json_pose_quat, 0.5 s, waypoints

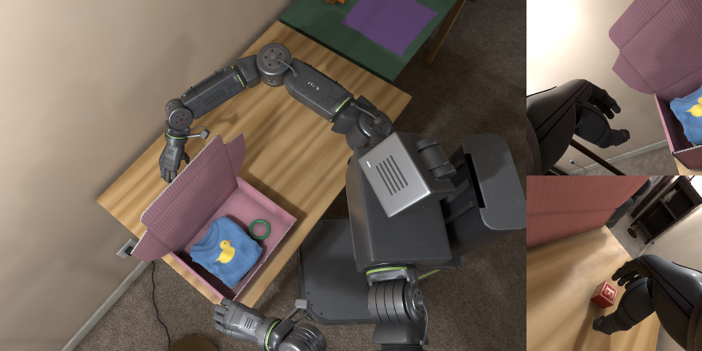R 603 -209 71, -1 0 -100, 45 89 0, 61, tips 13 3 104, 18 77 105, 3 76 105, -11 77 102, -23 78 91. L 424 209 242, 38 -17 -91, -82 38 -42, 27, tips 13 -20 105, 18 -59 105, 3 -59 105, -11 -60 102, -23 -60 92. Base. Camera 323 269 1116, 3 -40 -92, -100 3 -4
{"right": {"position": [0.603, -0.209, 0.071], "rotation": [0.004, -0.229, -0.973, 0.002], "gripper": 0.061, "thumb": [0.013, 0.003, 0.104], "index": [0.018, 0.077, 0.105], "middle": [0.003, 0.076, 0.105], "ring": [-0.011, 0.077, 0.102], "little": [-0.023, 0.078, 0.091]}, "left": {"position": [0.424, 0.209, 0.242], "rotation": [0.118, -0.525, 0.823, -0.181], "gripper": 0.027, "thumb": [0.013, -0.020, 0.105], "index": [0.018, -0.059, 0.105], "middle": [0.003, -0.059, 0.105], "ring": [-0.011, -0.060, 0.102], "little": [-0.023, -0.060, 0.092]}, "base": [0.000, 0.000, 0.000]}

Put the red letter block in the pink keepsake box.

{"right": {"position": [0.628, -0.187, 0.038], "rotation": [0.002, -0.212, -0.977, 0.002], "index": [0.017, 0.077, 0.106], "little": [-0.023, 0.079, 0.090]}, "left": {"position": [0.424, 0.210, 0.241], "rotation": [0.118, -0.525, 0.823, -0.182], "index": [0.018, -0.059, 0.106], "ring": [-0.011, -0.059, 0.102]}}
